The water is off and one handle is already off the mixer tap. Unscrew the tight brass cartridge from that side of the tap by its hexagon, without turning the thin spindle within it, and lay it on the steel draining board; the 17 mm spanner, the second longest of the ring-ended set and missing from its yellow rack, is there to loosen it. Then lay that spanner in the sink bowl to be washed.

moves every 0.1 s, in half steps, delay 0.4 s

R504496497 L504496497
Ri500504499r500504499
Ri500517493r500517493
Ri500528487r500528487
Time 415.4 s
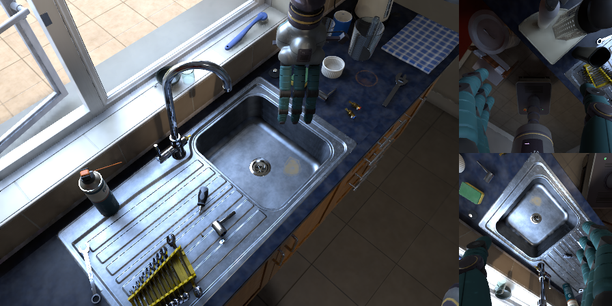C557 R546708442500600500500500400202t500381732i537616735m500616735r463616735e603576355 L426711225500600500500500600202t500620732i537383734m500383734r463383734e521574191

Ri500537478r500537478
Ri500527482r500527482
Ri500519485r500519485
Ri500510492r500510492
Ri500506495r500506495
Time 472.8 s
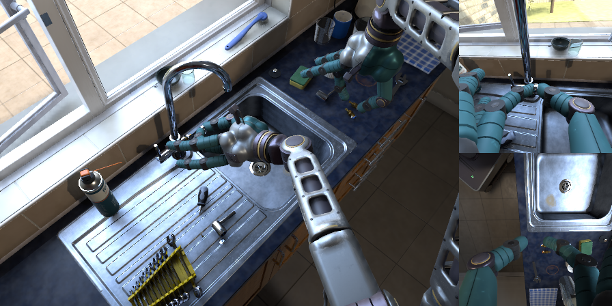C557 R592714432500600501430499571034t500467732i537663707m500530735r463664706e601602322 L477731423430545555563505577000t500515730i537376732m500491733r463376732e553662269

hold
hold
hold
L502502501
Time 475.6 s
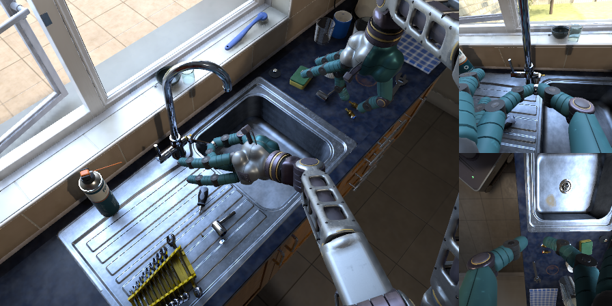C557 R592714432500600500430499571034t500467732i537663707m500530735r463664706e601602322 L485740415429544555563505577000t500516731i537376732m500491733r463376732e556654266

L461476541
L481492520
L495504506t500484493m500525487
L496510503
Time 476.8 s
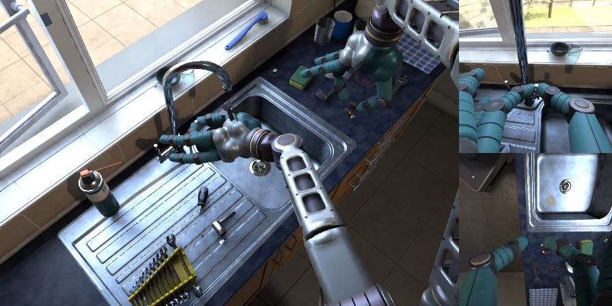C557 R592714432500600500430500571034t500467732i537663707m500530735r463664706e601602322 L476735424429541557564504576000t500516731i537376732m500491733r463376732e554664270

L531600464e512538524
L521562475
L516510481
L514478485
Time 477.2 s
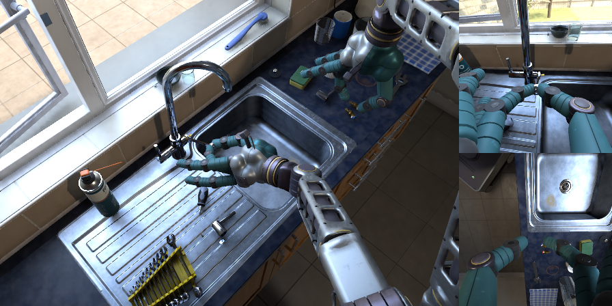C557 R592714432500600500430500571034t500467732i537663707m500530735r463664706e601602322 L489754411429541558565504576000t500516731i537376732m500491733r463376732e558657268

L516468486
L503440499
L482416518
R500498500 L464404536
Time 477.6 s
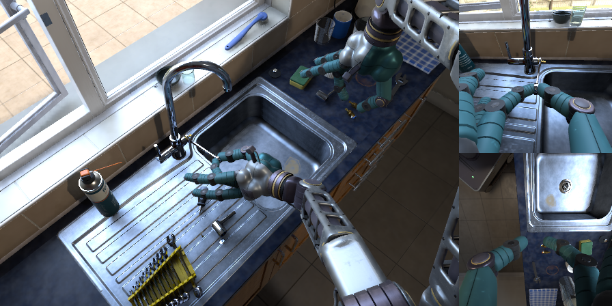C557 R592714432500600500430500571034t500467732i537663707m500530735r463664706e601602322 L491762408429541557564505577000t500516731i537376732m500491733r463376732e559658269

L455402545
L449410553
L445420560
L444438562
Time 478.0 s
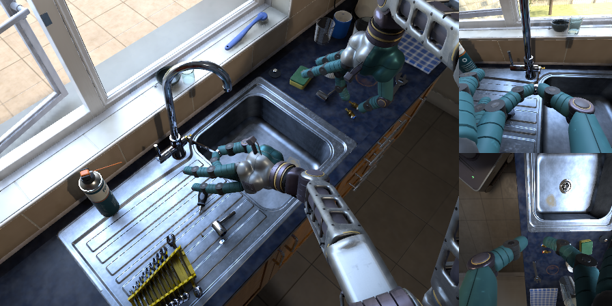C557 R593714432500600500430499571034t500467732i537663707m500530735r463664706e601602322 L489747411429543556564505577000t500516731i537376732m500491733r463376732e559653266

L446454558t500483493m500524488
L454468546
L474480525
L494488508
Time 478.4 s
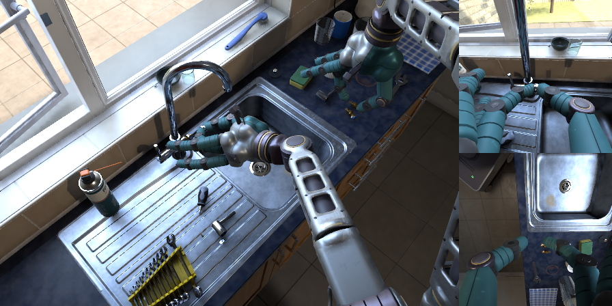C557 R592714432500600500430499571034t500467732i537663707m500530735r463664706e601602322 L477732424430545555563505577000t500516731i537376732m500491733r463376732e555662269

hold
hold
L501496498
hold
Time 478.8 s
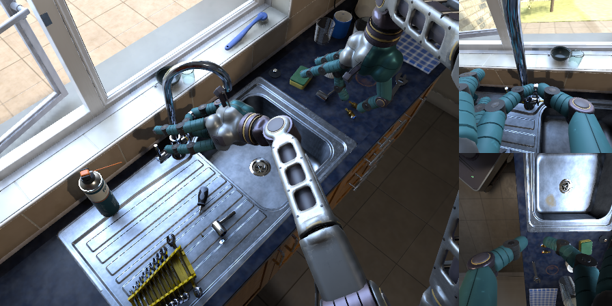C557 R592714432500600500430500571034t500467732i537663707m500530735r463664706e601602322 L470728430430545555564505577000t500515731i537376732m500491733r463376732e555672273

hold
hold
L501498498
L500504500
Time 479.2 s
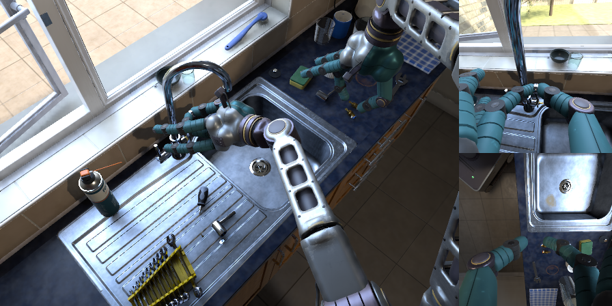C557 R592714432500600500430500571034t500467732i537663707m500530735r463664706e601602322 L470728430429543556564505577000t500515731i537376732m500491733r463376732e555671273

L499510502
L500514500
L519518480
L539524457
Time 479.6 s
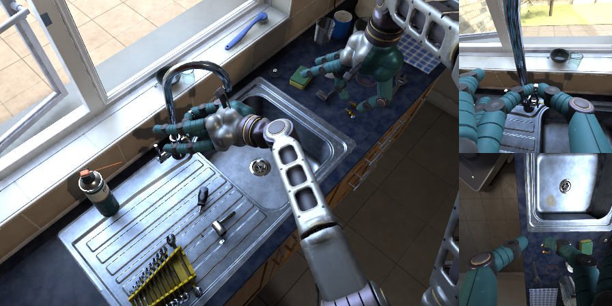C557 R592714432500600500430500571034t500467732i537663707m500530735r463664706e601602322 L470729430429543556564505577000t500515731i537376732m500491733r463376732e555672273

L555536440
L560552434
L560568434
L555584440
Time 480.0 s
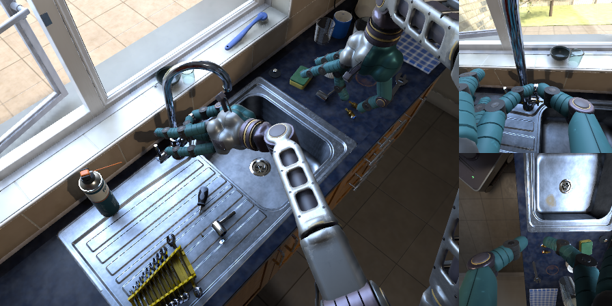C557 R592714432500600500430500571034t500467732i537663707m500530735r463664706e601602322 L472732429429542556564504577000t500515731i537376732m500491733r463376732e555671273

L546594449
L537604458
L527592469e509536522
L518546478e509518513
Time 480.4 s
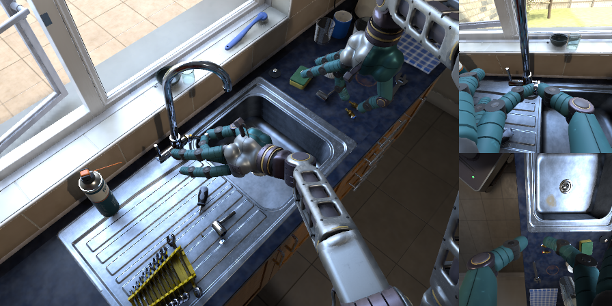C557 R592714432500600500430500571034t500467732i537663707m500530735r463664706e601602322 L485746415429540558565504576000t500516731i537376732m500491733r463376732e558656267

L513498484e506496501
L513476484
L512460490
L494432508496498498500
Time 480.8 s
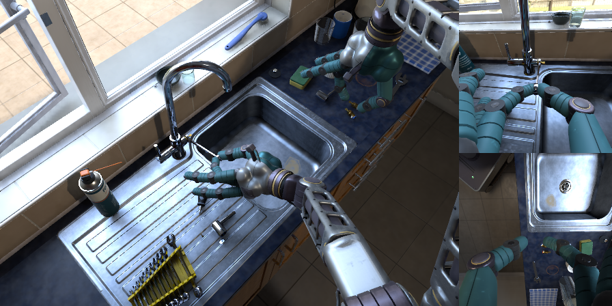C557 R592714432500600500430500571034t500467732i537663707m500530735r463664706e601602322 L491762409429541557564504576000t500516731i537376732m500491733r463376732e559659270

L476412526
L462402539
L453404548
L445414555
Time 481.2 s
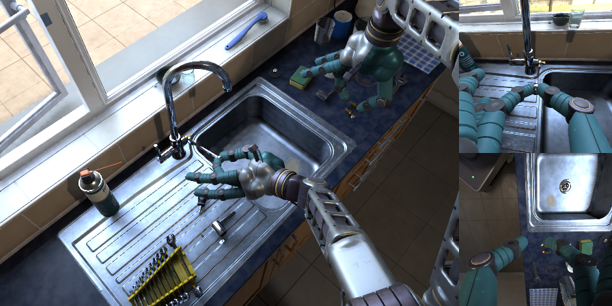C557 R593713432500600500430499571034t500467732i537663707m500530735r463664706e601602322 L492755408429542556564505577000t500515731i537376732m500491733r463376732e560654268

L444428559
L446446558
L449460557
L460478540
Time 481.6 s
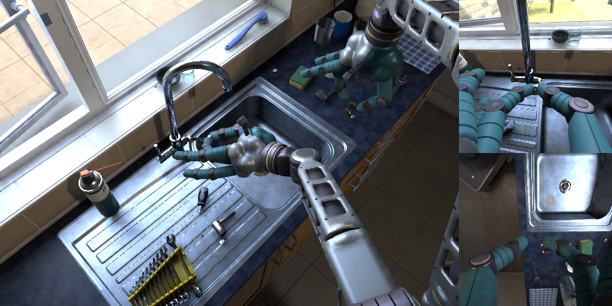C557 R592714432500600500430499571034t500467732i537663707m500530735r463664706e601602322 L482736418429545555563506577000t500515731i537376732m500491733r463376732e558656267

L478492518
L492502507
L496510504
L512518490
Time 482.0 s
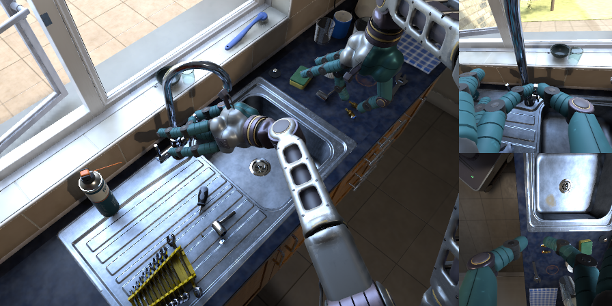C557 R592714432500600501430499571034t500467732i537663707m500530735r463664706e601602322 L472729429430547554563506577000t500515731i537376732m500491733r463376732e556668272

L532524467
L547526447
L557544435
L561560432
